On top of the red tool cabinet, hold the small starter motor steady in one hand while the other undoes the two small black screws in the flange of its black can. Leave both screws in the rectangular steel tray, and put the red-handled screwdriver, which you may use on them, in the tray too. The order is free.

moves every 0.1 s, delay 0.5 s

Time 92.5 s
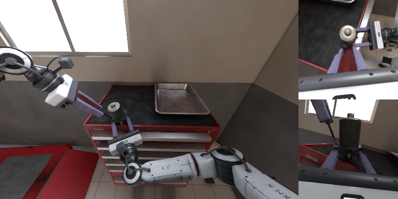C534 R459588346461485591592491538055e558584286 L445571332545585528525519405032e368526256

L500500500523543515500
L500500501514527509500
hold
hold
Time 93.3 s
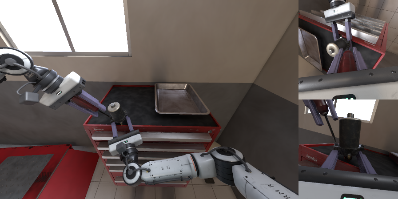C534 R459588346461485591592491538055e558584286 L445571333545585528418552475032e368528256

L501503501
R500499500 L501506500500500501500
R499497500500500501500 L500507500498497500500
L500506500489480495500
L500506500479461489500
L500506499474453486500e501494500
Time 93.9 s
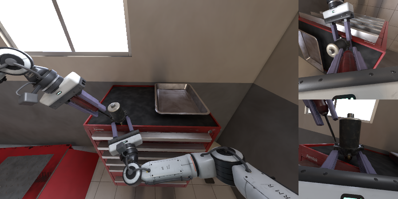C534 R459588346461485591592491538055e558584286 L445572333545585528418552475032e368528257

L500506499473452485500
L500506500473452486500
L500506500474451486500
L500506499474451485500
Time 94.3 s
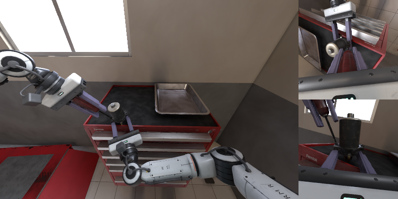C534 R459588346462485591592490537055e558584286 L445572333545585529429553454032e368528257

L500506499474451485500e501495500
L500506499473451485500e502493501
L501506499473452486500e502494502
L500506499473452486500e502497503
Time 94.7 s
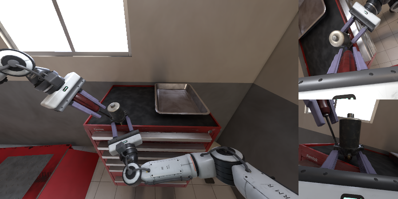C534 R458588346461485591592490537055e558584286 L445572333544585528494534406032e368527256

L500506499473452485500e502496502
L500506498473451485500e502495501
L501506498473451486500e502495502
L501506498474452486500e502495502
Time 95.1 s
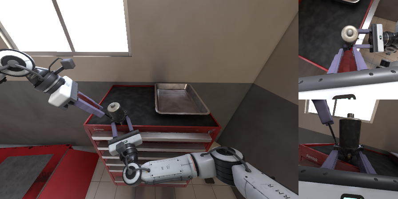C534 R458588346461485591592490537055e558584286 L445572333545585529564493423032e368525256

L501506498474452485500e502495501
L501506498473452485500e502495501
L501505498473452485500e502495502
L501505499473452485500e502495502
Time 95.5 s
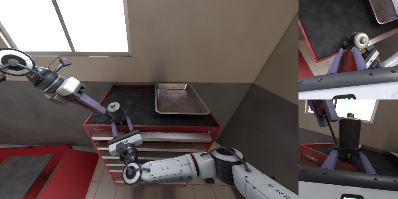C534 R458588346461485591592490538055e558584286 L445572333544585529589455493032e369523255

L501505498473451485500e502494501
L501505498473451485500e502495501
L501505499475455486500e502495501
L501505499484472491500e502496501
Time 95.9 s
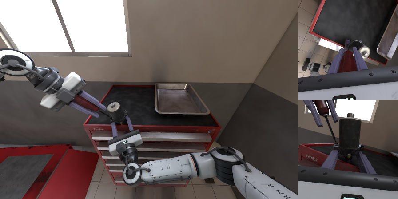C534 R459588346461485591592491538055e558583286 L445572333544585529554449567032e369521255

hold
hold
hold
R499499499 L501501498
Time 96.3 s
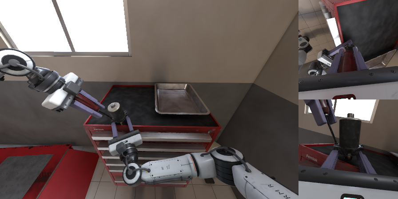C534 R459588346462485591592491537055e558584286 L445572333544585528481478596032e369519254

R500501500500500500500 L501498498500501500500
L501497499504508502500
L501496499509517505500
L501497499515529509500
